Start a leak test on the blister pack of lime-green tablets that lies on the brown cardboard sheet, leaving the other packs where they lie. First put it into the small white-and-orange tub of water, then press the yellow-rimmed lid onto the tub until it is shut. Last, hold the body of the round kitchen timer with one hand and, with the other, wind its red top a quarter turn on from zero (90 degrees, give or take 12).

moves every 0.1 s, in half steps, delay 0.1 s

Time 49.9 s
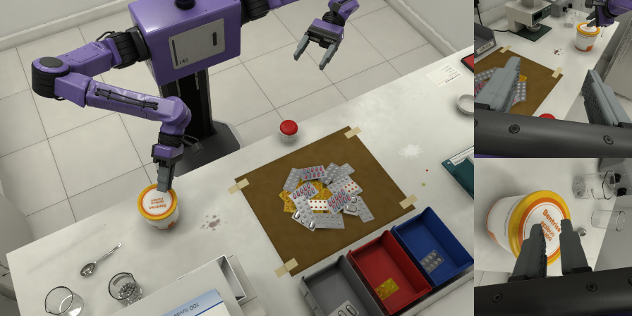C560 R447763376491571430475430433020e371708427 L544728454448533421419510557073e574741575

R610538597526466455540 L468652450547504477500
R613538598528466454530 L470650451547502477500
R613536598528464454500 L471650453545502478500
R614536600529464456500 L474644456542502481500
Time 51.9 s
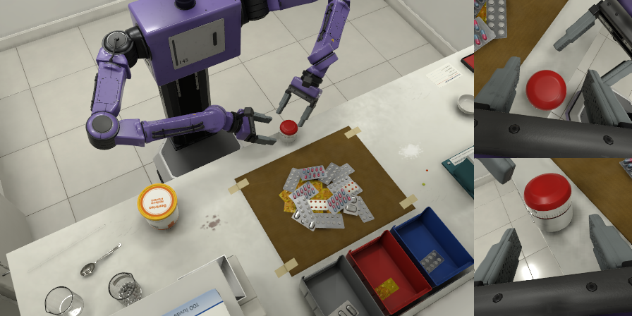C560 R525788441588546510512500401080e396748414 L537772441456571444421500562073e580727553

R501502502
hold
R511506502e511516502 L500510500
R531514504e533522503 L500526500
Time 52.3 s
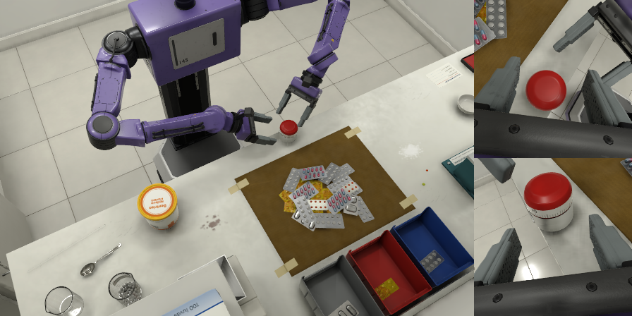C560 R525789442588546510512500401080e397749414 L537773441456571444421500562073e580727553

R549524506 L500542500
R561530506 L503552501
R561530506 L503550501
R553524507 L503544501
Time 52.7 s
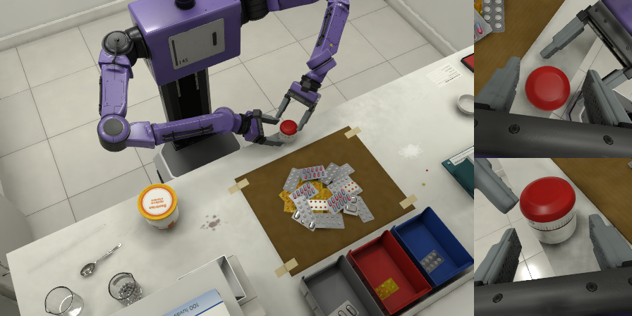C560 R534793443588546511512500401080e406753415 L537780441456571445421500562073e580729553

R536514506 L500530500
R518506504
hold
L500502500
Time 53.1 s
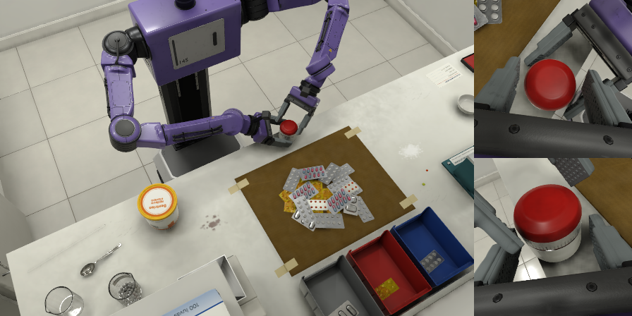C560 R539795444588546510512500401080e411755416 L537784441456571444421500562073e580730552

R500500500500500500460 L500502500500500500460
R500500500500500500460 L500500500500500500460
R500500500500500500460 L500500500500500500460
R500500500500500500490 L500500500500500500490
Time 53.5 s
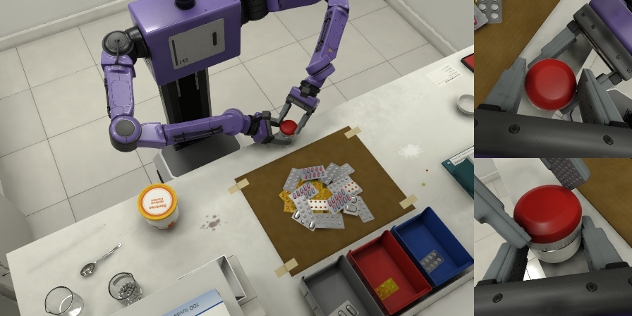C560 R539795444588546510512500401061e411755416 L537784441456571444421500562061e580730552

R500500500500500500490 L500500500500500500490
R500500500500500500490 L500500500500500500490
hold
hold
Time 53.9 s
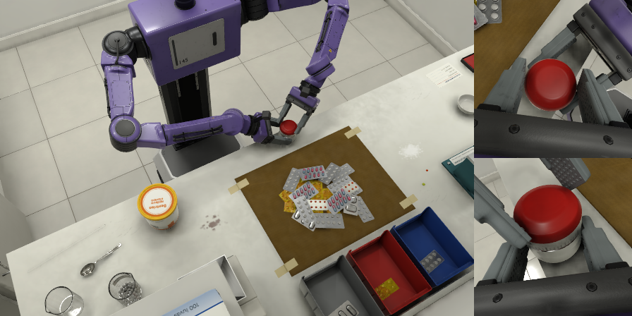C560 R539795444588546510512500401061e411755416 L537784441456571444421500562061e580730552

hold
hold
hold
hold
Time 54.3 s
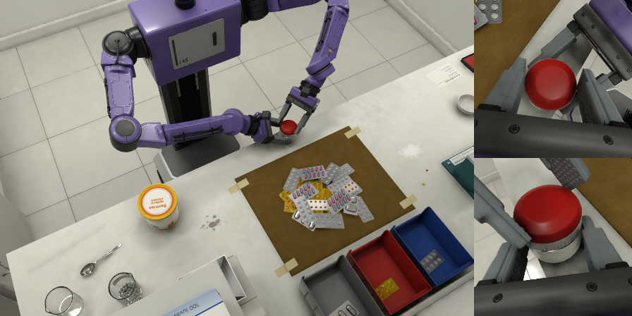C560 R539795444588546510512500401061e411755416 L537784441456571444421500562061e580730552

L498500501500516500500
L499500503500532500500e503510478
L497500503500546500500
R499500498 L497500503500550500500
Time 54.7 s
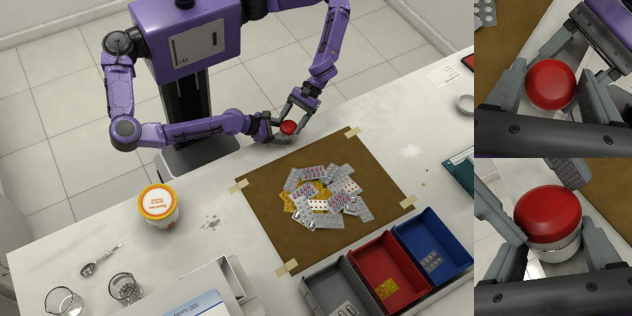C560 R539795444588546510511500401061e411755416 L537784442449571451430500572061e581730550

L497500503500552500500
L496500501500550500500
L497500503500550500500
L497500503500550500500
